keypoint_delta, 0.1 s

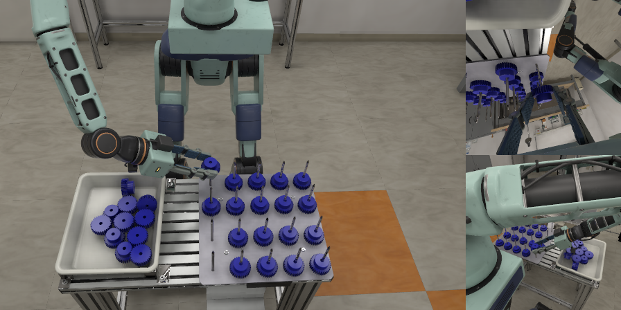R -39 770 614, 78 57 27, -32 -1 95, 49. Base. Camera 871, 3 76 64, 100 -4 0

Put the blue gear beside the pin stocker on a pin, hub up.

R500544500496501509502502491 B500500500
